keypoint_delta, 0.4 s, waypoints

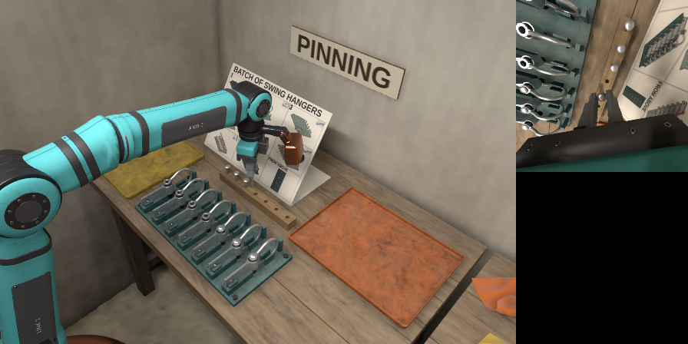R -16 765 878, 0 100 0, 28 0 96, 16. Base. Camera 900, 0 66 75, 100 0 0

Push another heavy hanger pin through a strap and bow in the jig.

R443467446514501516486501486 B500500500
